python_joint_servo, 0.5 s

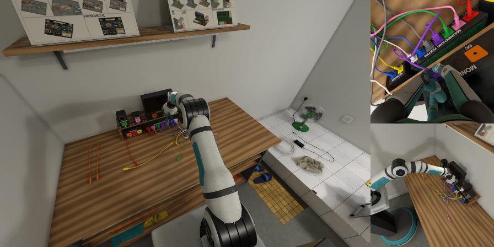R joints 8 57 62 11 34 -16, 866 -80 154, 47 4 -88, 88 0 47, 38, tips 0 28 100, 9 0 148, 16 18 147, -13 26 145, -10 -2 147. Torso joints 714. Base. Camera 20 153 866, 67 -30 -68, -41 -91 0
arm.servo_j([0.132, 1.001, 1.074, 0.192, 0.588, -0.282])
arm.gripper.move(0.038)
arm.move_thumb(0.000, 0.028, 0.100)
arm.move_index(0.009, 0.000, 0.148)
arm.move_middle(0.016, 0.018, 0.147)
arm.move_ring(-0.013, 0.026, 0.145)
arm.move_little(-0.010, -0.002, 0.147)
torso.move(0.714)
base.move(0.000, 0.000, 0.000)

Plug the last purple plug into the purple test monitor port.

arm.servo_j([0.133, 0.992, 1.097, 0.183, 0.585, -0.278])
arm.gripper.move(0.025)
arm.move_index(0.005, 0.002, 0.146)
arm.move_middle(0.013, 0.015, 0.146)
arm.move_ring(-0.011, 0.026, 0.144)
arm.move_little(-0.010, -0.004, 0.147)
